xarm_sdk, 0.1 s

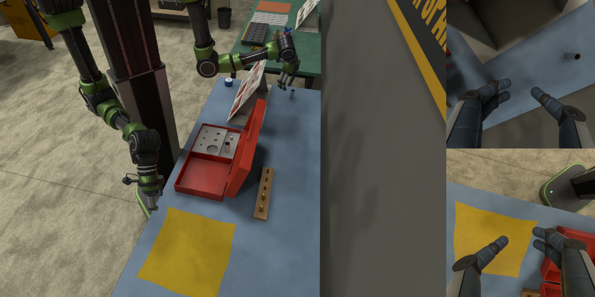R 498 -220 152, 0 0 -100, -86 52 0, 39, tips 0 -29 145, 12 27 146, -12 27 146. L 303 598 200, 0 -1 -100, -11 99 -1, 32, tips 0 25 146, 12 -24 147, -12 -24 146. Base. Camera 1029 -306 947, -55 39 -74, 58 82 0
right.set_servo_cartesian([497.9, -219.6, 151.9, 179.9, -0.1, -121.1])
right.set_gripper_position(263)
right.move_thumb(0.0, -28.8, 145.4)
right.move_index(11.5, 27.3, 146.5)
right.move_middle(-11.5, 27.3, 146.5)
left.set_servo_cartesian([302.9, 597.8, 200.4, -179.5, 0.1, -173.9])
left.set_gripper_position(216)
left.move_thumb(0.0, 25.3, 145.6)
left.move_index(11.5, -23.9, 146.6)
left.move_middle(-11.5, -23.8, 146.4)
base.move(0.0, 0.0, 0.0)

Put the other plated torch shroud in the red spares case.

right.set_servo_cartesian([497.9, -219.8, 151.8, 179.9, -0.1, -121.1])
right.set_gripper_position(266)
right.move_thumb(0.0, -29.5, 145.9)
right.move_index(11.5, 27.6, 146.6)
right.move_middle(-11.5, 27.6, 146.6)
left.set_servo_cartesian([299.7, 605.2, 194.5, -179.9, -0.1, -173.1])
left.move_thumb(0.0, 25.4, 145.5)
left.move_index(11.5, -24.0, 146.6)
left.move_middle(-11.5, -23.9, 146.3)
base.move(0.0, 0.1, 0.0)
